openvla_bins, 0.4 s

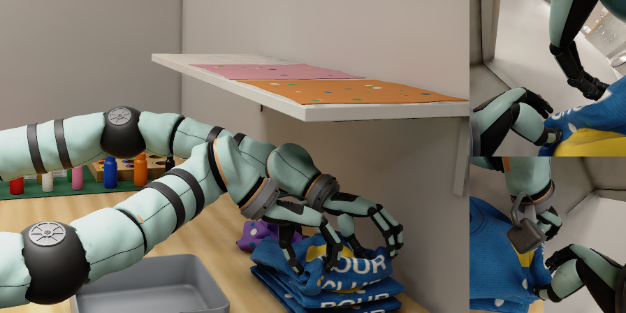R 115 159 954, 23 95 20, 97 -21 -14, 29, tips 13 19 104, 18 60 105, 4 60 105. L 218 149 992, 40 91 -8, -73 37 57, 28, tips 12 -19 104, 18 -60 105, 3 -60 105. Base. Camera 1232, 3 -97 -23

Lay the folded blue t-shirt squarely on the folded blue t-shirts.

134 129 112 127 134 122 90 128 128 128 128 128 128 128 128 128 130 128 113 118 128 111 89 128 128 128 128 128 128 128 128 128 128 128 128
